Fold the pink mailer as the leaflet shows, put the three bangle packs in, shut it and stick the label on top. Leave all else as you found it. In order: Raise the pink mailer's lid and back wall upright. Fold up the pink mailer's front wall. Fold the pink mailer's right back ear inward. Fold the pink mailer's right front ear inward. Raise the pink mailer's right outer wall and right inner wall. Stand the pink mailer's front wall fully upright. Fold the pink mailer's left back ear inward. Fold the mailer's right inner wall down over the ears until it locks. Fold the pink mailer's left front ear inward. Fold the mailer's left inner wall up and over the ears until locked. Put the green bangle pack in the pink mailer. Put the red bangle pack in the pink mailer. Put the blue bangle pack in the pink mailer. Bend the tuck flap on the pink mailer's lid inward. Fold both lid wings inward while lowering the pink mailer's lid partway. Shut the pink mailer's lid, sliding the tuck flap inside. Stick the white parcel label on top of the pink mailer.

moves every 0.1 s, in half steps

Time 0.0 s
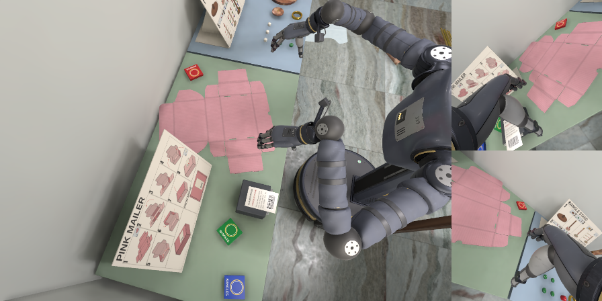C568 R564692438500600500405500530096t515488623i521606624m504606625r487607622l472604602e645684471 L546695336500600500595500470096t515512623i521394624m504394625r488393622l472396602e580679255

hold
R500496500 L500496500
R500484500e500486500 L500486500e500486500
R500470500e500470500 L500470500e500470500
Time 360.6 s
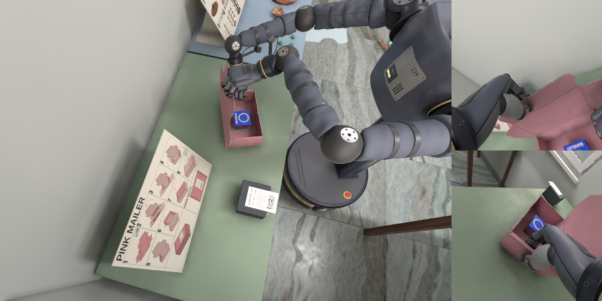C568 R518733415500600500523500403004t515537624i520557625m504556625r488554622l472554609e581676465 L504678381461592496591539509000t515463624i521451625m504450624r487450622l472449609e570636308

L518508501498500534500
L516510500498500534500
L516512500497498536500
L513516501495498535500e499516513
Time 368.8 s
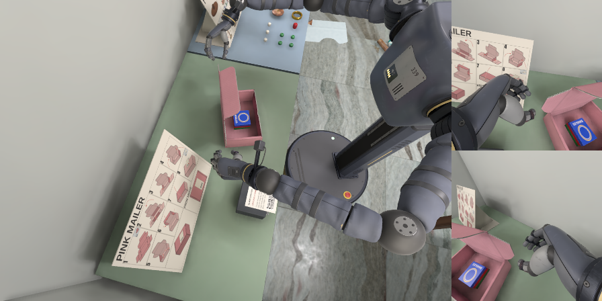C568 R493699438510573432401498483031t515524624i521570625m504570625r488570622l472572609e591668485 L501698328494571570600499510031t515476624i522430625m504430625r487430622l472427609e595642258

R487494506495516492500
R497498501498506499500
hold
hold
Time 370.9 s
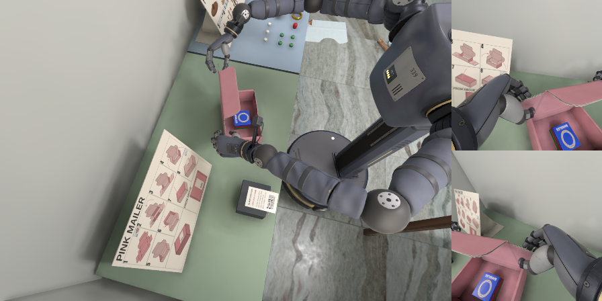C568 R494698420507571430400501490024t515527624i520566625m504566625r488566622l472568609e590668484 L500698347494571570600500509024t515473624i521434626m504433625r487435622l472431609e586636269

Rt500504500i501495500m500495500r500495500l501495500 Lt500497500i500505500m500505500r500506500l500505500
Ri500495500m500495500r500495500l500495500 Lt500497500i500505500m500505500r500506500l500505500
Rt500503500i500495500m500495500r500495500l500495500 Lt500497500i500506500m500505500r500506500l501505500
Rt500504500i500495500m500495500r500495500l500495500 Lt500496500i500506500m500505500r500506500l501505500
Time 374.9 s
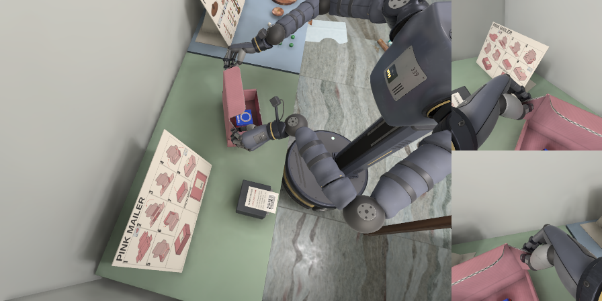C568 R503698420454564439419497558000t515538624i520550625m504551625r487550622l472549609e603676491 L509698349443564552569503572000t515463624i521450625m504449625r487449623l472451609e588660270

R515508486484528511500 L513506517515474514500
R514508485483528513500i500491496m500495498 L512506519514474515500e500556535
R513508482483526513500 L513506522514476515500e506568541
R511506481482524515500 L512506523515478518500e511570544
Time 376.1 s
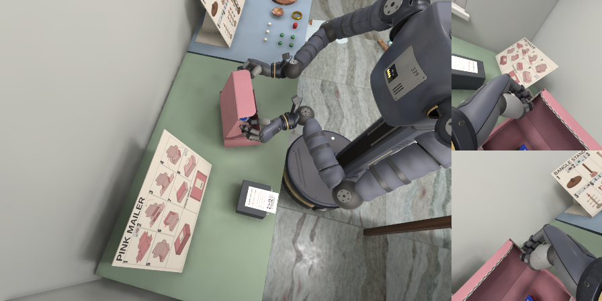C568 R515703413418527449445492583001t516539624i520556627m504554627r487548622l472549609e617701477 L519703358411527536539507592001t517461624i522444627m504446626r488451622l472451609e599695290

R537536485499494509500e553532485 L536534522498508508500e542542511
R532540486504496500500t498517494m501489495r501498499 L531538521495508501500e541538513
R529542487508496491500 L530540520492506490500t499484494i498519493e538532514
R525544489510496483500 L526542518490506482500e535530516
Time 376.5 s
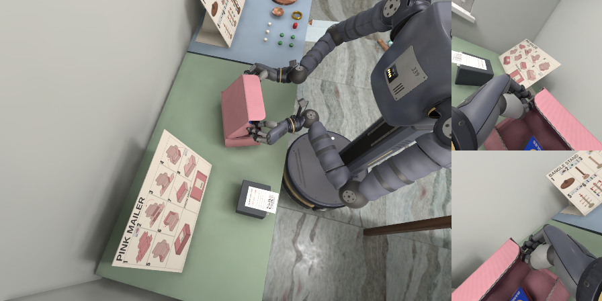C568 R522710414418528451446489583002t514538624i521557627m504554627r488547621l472549609e626705476 L526710358410528534538510592001t516461624i524443627m504447625r488453621l472451609e608704293

R521548492512496477500 L520546517488506477500e528524515
R517550491513498475500 L515548514489504475500t500484494m501504499e516514512
R512552496512498479500t502518493m500491495r500499500 L512550512490504478500e506506509
R507544497509496485500 L506544509493506481500
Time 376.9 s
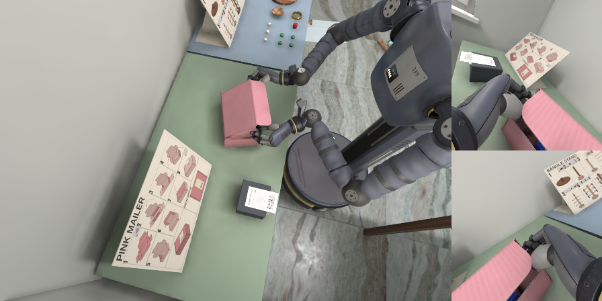C568 R526719414422542455445488583001t513538624i521557627m503552626r488546621l472549609e627704476 L530719358415542531539511592001t515462624i524444627m504448625r488454621l472451609e613707295

R500528500505496489500 L502528508496506488500i495520492m500502499
R499518502t502518493m501494497r500499500 L500520507
Lt502483493i497521491
R499518497 L500518507
Rt503519493i499483494r500501501
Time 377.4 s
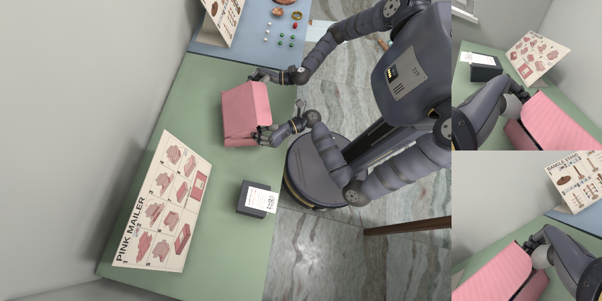C568 R526719415422544454445488583001t514538624i522556627m503551626r488544621l472549609e627704477 L530719358416544531539511591000t515462624i519445627m504448625r489455620l472451609e613707294

Li500518493r499498501
hold
Li501520492m500503499
Rt503528487i496477489m501493496r499501500 L500516507t501491497i502512496m500502499r500499501
Rt505537480i496472486m501490495r500500499 L501510505t500499500i502501500m500501500r501500500
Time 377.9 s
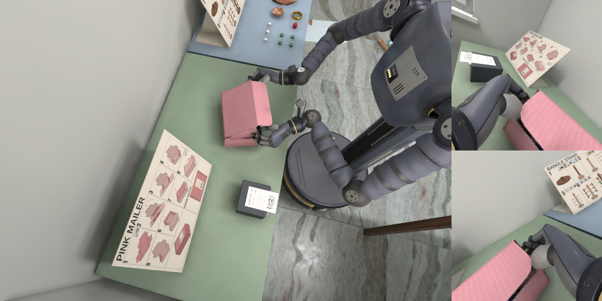C568 R526719415422544454445489583000t515538624i523555627m504551625r489544621l472549609e627704477 L530719358416544532540511591000t515462624i516446626m504448625r488455620l472451609e613707294

L501506505t500501500i501498500m500498500r500499500l500498500
Rt505537480i496472486 Lt500502500i500497500m500497500r500497500l500497500
Rm502489495r499501500 Lt500503500i500497500m500496500r499495500l500496500
Lt500508500i500488500m500491500r500492501l500490500
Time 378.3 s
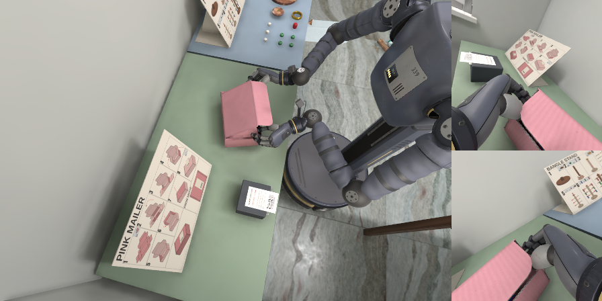C568 R526719415422544455445488583000t515538624i522555627m503551625r489544620l472549609e627704477 L531719358417545532541510591005t515464624i518441627m504445625r489453619l472449609e613707294

L514502504t500514500i501485499m500487500r499481502l500482500
L550498502t500515500i502491498m500490500r499480502l500485500
Rr500502502 L567492489t500512500i503499499r499485500e528508477
L557486464t500502500r500495500l500497500e527496456
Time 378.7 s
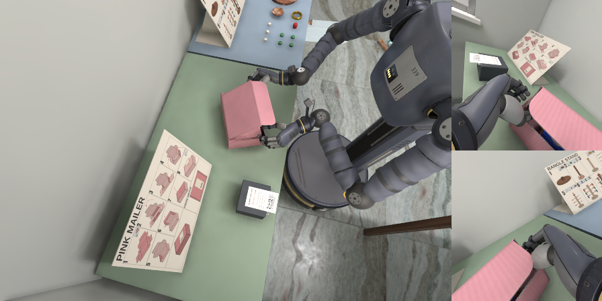C568 R526719414423544454445489583000t516539624i522554627m505551626r488544619l472549609e627704477 L540718358417546533541510590033t515480624i520430625m504433625r488432621l472432609e618709291

L535482439t500495500i501502500e527484437
L519480423t500493500r500501501e527474425
L500474430496504495500t500505500i500492500m500491500r500492500l500490500e512468430
L481464463489514487500t500516500i500483500m500484500r500487501l500482500e486462450
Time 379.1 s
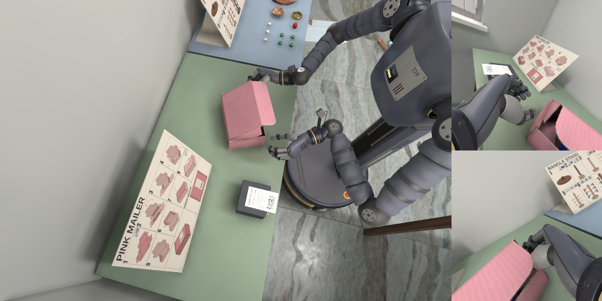C568 R526719414423544454445489582000t516539624i522554627m505551626r489543619l472549609e627704477 L545713343418548533543511590031t515476624i521430626m504431626r488430622l472428609e623703277

L465458488485520482500t500517500i500484500m500483500r500486500l501483500e466460468
L460456497485522479500r500489500e459458475
L461456495483522478500t500504500e457456479
L463454496482524480500e458452481
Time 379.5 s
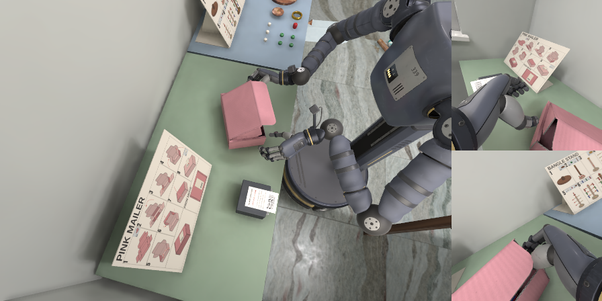C568 R526719414423544454444489582000t516539624i522554627m505551626r489543619l472549609e627704477 L538704342433563539558513580063t515493624i521414626m504414626r488414622l473411609e614694270

Ri496472485m500489493r499504502 L462456498484524481500i500499500e457452483
L463456499485522479500e455452489
L466460510485522479500
L471464525485522479500
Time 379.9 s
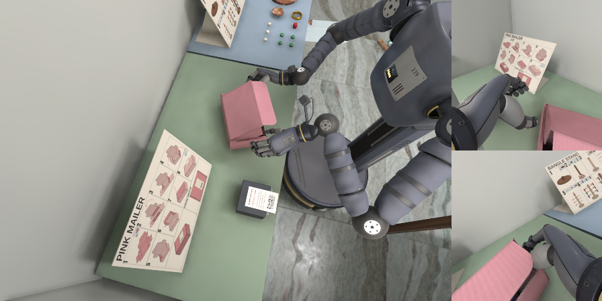C568 R526719414423544454445489582000t517538624i522553626m508551626r489543619l472549609e627704477 L531695342451577541573512567064t515493624i521414626m504414626r488413622l473411609e604684268

L479472539483522478500
L487482548483524478500
L493488554485524479500
Rt502537479m497487493r499505503 L493490554485522479500e450468544
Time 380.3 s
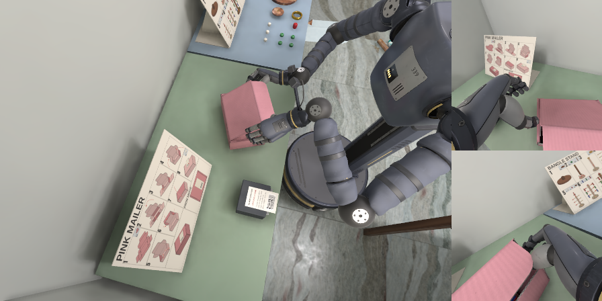C568 R526719414423544454444489582000t517538624i522553626m508551626r489543619l472549609e627704477 L529691352472588537585506552064t515493624i521413626m504414625r488413622l473411609e593678276

L493490554484522481500
L493490554484522481500
Rm502492496 L495492555483522478500
L495494555483524478500
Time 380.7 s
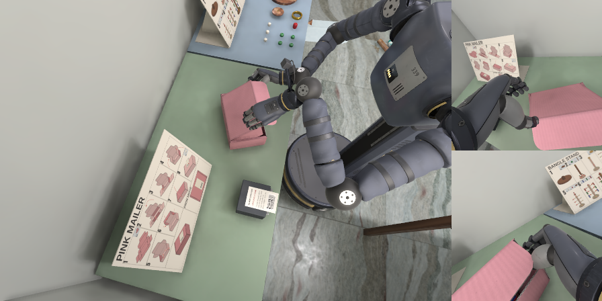C568 R526719414423544454444489582000t517539624i522553626m502549625r489543619l472549609e627704477 L528689364492595529593497536064t515493624i521413626m504414626r488413622l473411609e582671288

L495498555485524479500
L495502555484522481500
L496508556484522481500e472464558
L497514555485522479500e474456554
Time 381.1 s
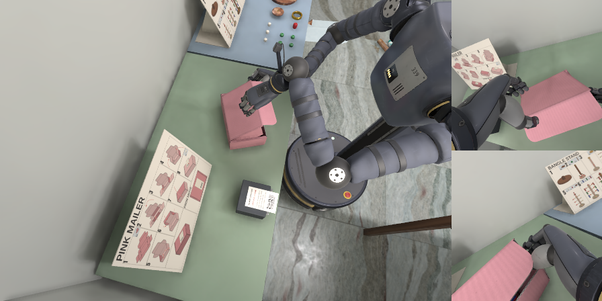C568 R526719414423544454444489582000t517539624i522553626m503549625r489543619l472549609e627704477 L528689375512598516597485520064t515493624i521413626m504414626r488413622l473411609e575664301

L498514553485522479500e479460558
L498514553485522482500e485470563
L498518553489516487500
L500522549495508492500
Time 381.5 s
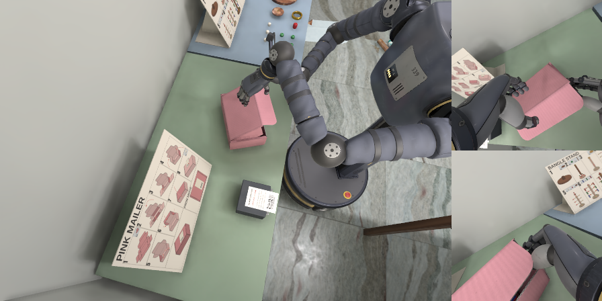C568 R526719414423544454444489582000t517539624i522553626m503549625r489543620l472549609e627704477 L529693387527596503596473508064t515493624i521413626m504414626r488413622l473411609e572658315

Rt501536480m502491495r498506503 L501520538498502499500
L499512518
hold
hold
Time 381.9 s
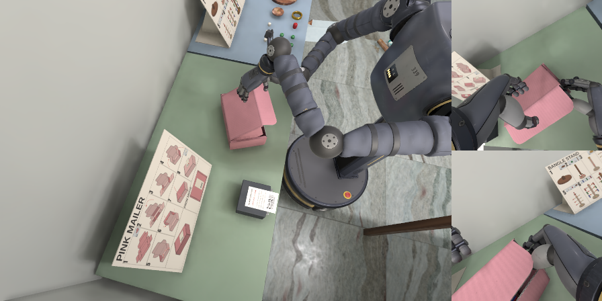C568 R526719414423544454444489582000t516539624i522553626m502549625r488544620l472549609e627704477 L529695392528596502596472507064t515493624i521413626m504414626r488413622l473411609e572658320

hold
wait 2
Ri497472485m503491495 L497502501
hold
hold
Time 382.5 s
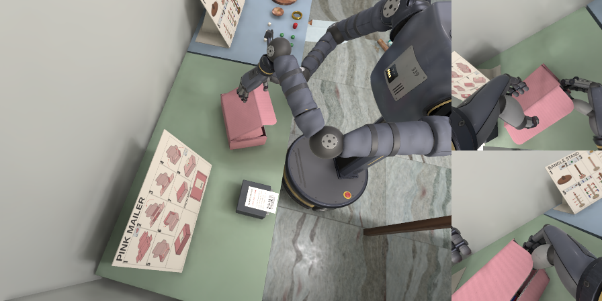C568 R526719414423544454444489582000t516539624i521553626m504550625r488544620l472549609e627704477 L529695392528596502596472507064t515493624i521413626m504414625r488413622l473411609e572658320

R499510502t500530485i498477488m501492496r499505503 L498522511
R499504502t499512496i499491497m500497499r500502501 L498540520e502504513
Rt500499500i500501500m499500500r500501500l500501500 L498542515e499494506
Rt500498500i500502500m499502500r500501499l500502500 L499530506e498490496
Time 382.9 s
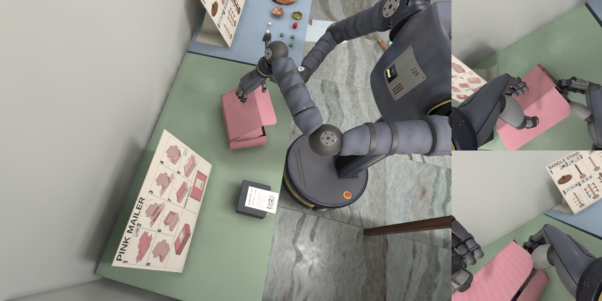C568 R526719414424545454444490582000t517537625i521554626m504550625r488545620l472549609e627704477 L528702395528596502596472507064t515493624i521413626m504414626r488413622l473411609e572659322

R499504502t500498500i500503500m500504500r500503500l500504500 L501518498e499494495
R506502501t499497500i500504500m500505500r500505500l500505500
R536500506t499490500i500511500m500513500r499522503l500517500 L500500500
R567494513t499489500i500511499m500513500r499520502l500514500
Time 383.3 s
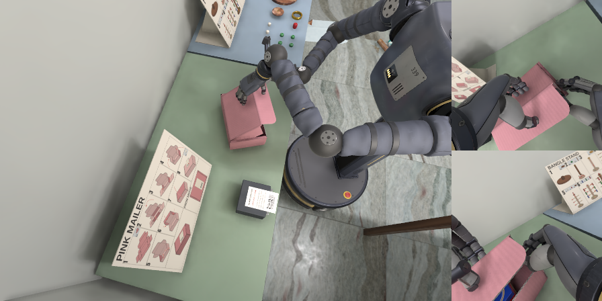C568 R529719415424546454444490582012t516532625i521560626m503557625r488553620l472557609e629703479 L528704394528596502596472507064t515493624i521413626m504414625r488413622l473411609e572658321

R563486536t499494500m500510500r500512500e542472546
R539482559m501505500r500506500l501505500e531452561
R514478577i500501500r500502500e525438567
R500480577501498498500t500498500i500502500m500503500r500504501l500505500e516432563
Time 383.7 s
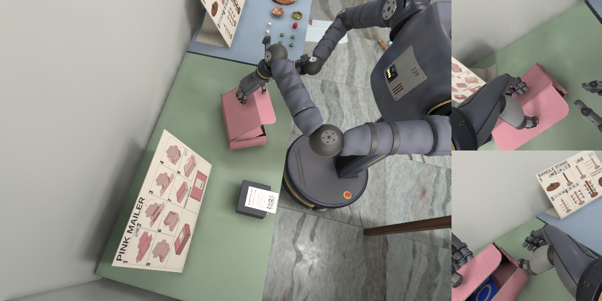C568 R539715427424546454444490582027t515526625i521568625m504567625r488567621l473569609e637694491 L528704394528596502596472507064t515493624i521413626m504413626r488413622l473411609e572658321

R483484548509488501500t500490500i500510500m500511500r500511500l500512500e497442547
R466488517515476502500t500482500i500518500m500517500r500514501l500519500
R457490505519472500500t500476500i500524500m500522500r500519501l500522497
R457492502519472500500t500476499i500520500m500523500r500524500l500519494
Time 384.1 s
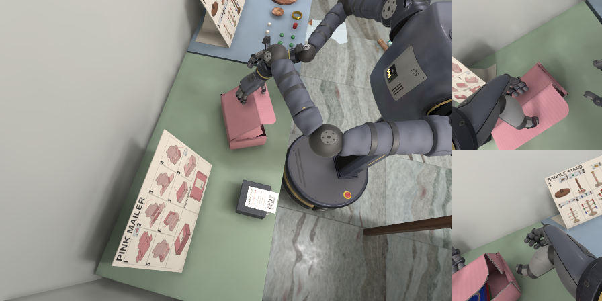C568 R532713433431550448432482571062t515509625i521586626m504585625r488583623l472590609e634683499 L528704394528596502596472507064t515493624i521413626m504413625r488413622l473411609e572658321

R460492501519472500500t500484499m500516500r500519499l500510496
R461492502519470500500i500507500l500507497
R458490503518470501500
R458492503520472502500
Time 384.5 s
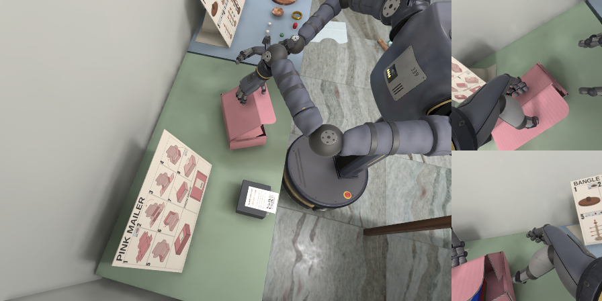C568 R524711433444558441419473551093t515492624i521601626m504601626r488602622l473600605e628676502 L528704394528596502596472507064t515493624i521413626m504413626r488413622l473411609e572658321

R458490500520472502500
R460490501519472500500
R460490501519472500500
R458492500518470501500
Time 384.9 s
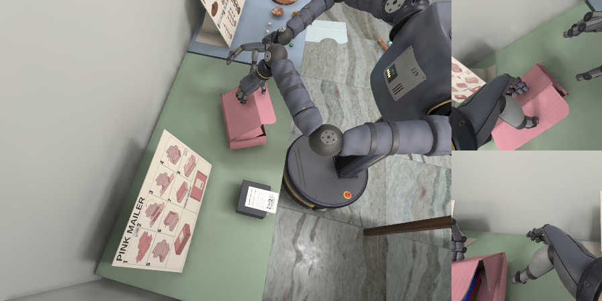C568 R516710433454565439411467531093t515492624i521601626m504601625r488602622l473600605e620670503 L528704394528596502596472507064t515493624i521413626m504413625r488413622l473411609e572658321

R459492498518470501500
R461494495519472500500 Lm500500499
R462498489521472501500
R465502481520472502500
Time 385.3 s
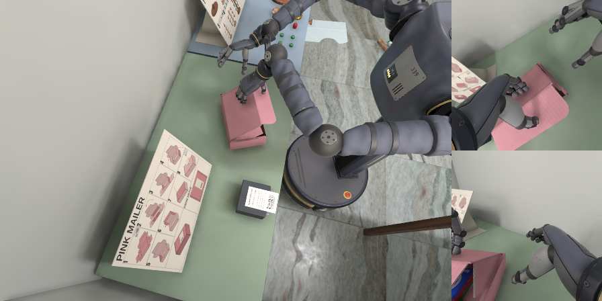C568 R507709431469574441407463502093t515492624i521601626m504601625r488602622l473600605e607658501 L528704395528596502596472507064t515493624i521413626m504413625r488413622l473411609e572658321

R469508474518472501500 Lm500500501
R474512470519472500500
R476514469521472501500
R478514470521472501500
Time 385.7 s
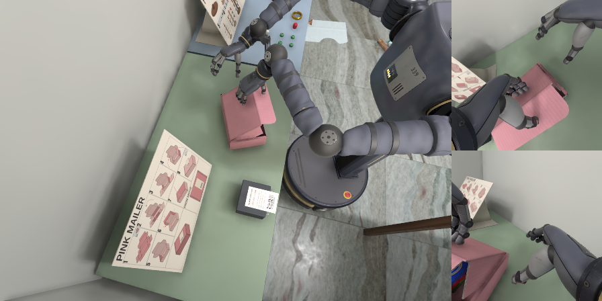C568 R501712425480582446410463477093t515492624i521601626m504601625r488602622l473600605e593647493 L528704394528596502596472507064t515493624i521413626m504413625r488413622l473411609e572658321

R479516469519472500500
R479516469519472500500
R481520470521470501500
R484524472521470501500
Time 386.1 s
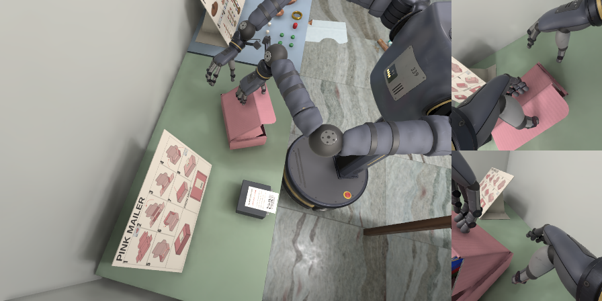C568 R497715420490588454417467455093t515492624i521601626m504601625r488602622l473600605e581640481 L528704394528596502596472507064t515493624i521413626m504413626r488413622l473411609e572658321

R493530477518472501500
R498532480518472501500
R503536483519472500500 Lm500500499
R503536483518474501500e480522464
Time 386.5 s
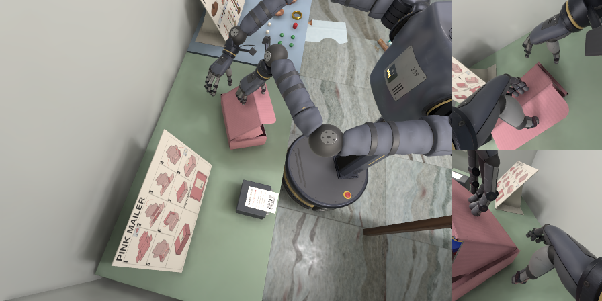C568 R496723415499595468431476431093t515492624i521601626m504601625r488602622l473600605e573641471 L528704394528596502596472507064t515493624i521413626m504413625r488413622l473411609e572658321

R504538486512482500500e492534479
R509538489e497530489
R514534492502500501500 Lm500500501
R518530494
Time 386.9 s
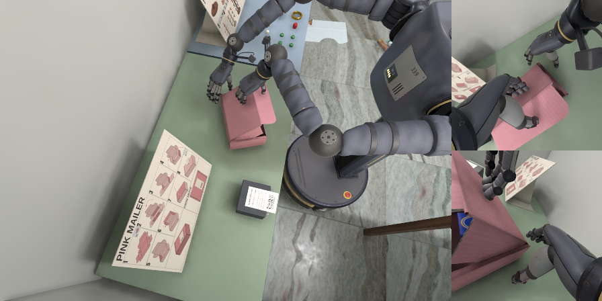C568 R498731413501596473437480425093t515492624i521601626m504601625r488602622l473600605e572647468 L528704395528596502596472507064t515493624i521413626m504413625r488413622l473411609e572658321

R513516498
hold
R500500500
hold
hold
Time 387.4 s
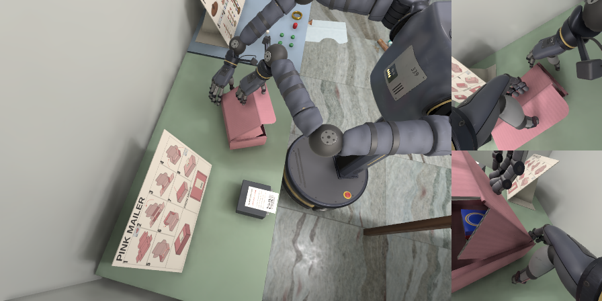C568 R500734412501596473437480425093t515492624i521601626m504601625r488602622l473600605e573648468 L528704394528596502596472507064t515493624i521413626m504413625r488413622l473411609e572658321

L506504501500494512500
L509508501498488522500
L509510501496488526500
L507512500498490527500
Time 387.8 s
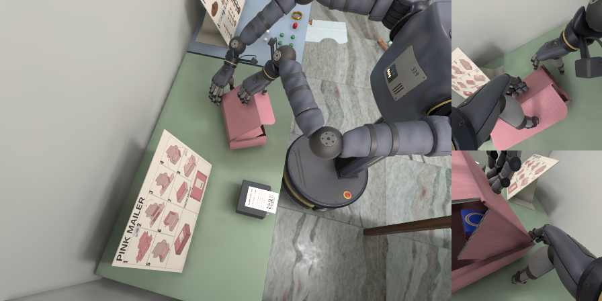C568 R500734412501596473437480425093t515492624i521601626m504601625r488602622l473600605e573648468 L529706395512599502598488515065t515493624i521413626m504413626r488413622l473411609e572659320

L502516501497494528500
L494518499495498527500
L483522497498500520500
L473526495498500511500
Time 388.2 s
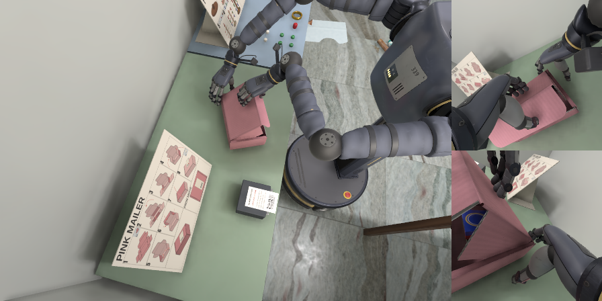C568 R500734412501596473437480425093t515492624i521601626m504601625r488602622l473600605e573648468 L526710394495600499599505516066t515494624i521413626m504413626r488413622l473411609e573661319

L466528494499500502500
L466526494501500494500
L477516495t501496500
Le497494501
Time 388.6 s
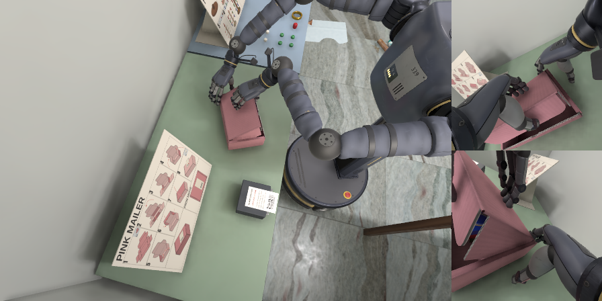C568 R500734412501596473437480425094t515492624i521602626m504601625r488602622l473600605e573648468 L521714393497600500599503516069t514498624i521413626m504413626r488413622l473411609e573663320

L498502499t501492501i500502500m500502500r500505500l500506500
Ri500499500 Lt501485500i500506500m500504499
L498504499499500502500t501480500i500508500m500505499
L499514495498500511500t501483500
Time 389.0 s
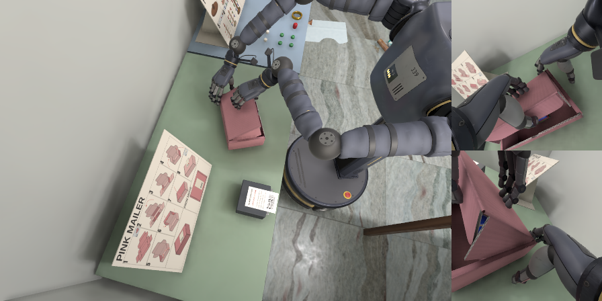C568 R500734412501596473437480425093t515493624i520601626m504601625r488602622l473600605e573648468 L521714393496600499599504516058t514490624i521417626m504416625r488418622l473417609e573662320

Ri501500500 L501528491498502520500t501492500i500504500r500503500l500502500
L507536492496500521500t500498500i500501500
L514538497498498520500t500499500m500501501
Ri501499500 L513528498497500512500t500499500i500499500m500500501
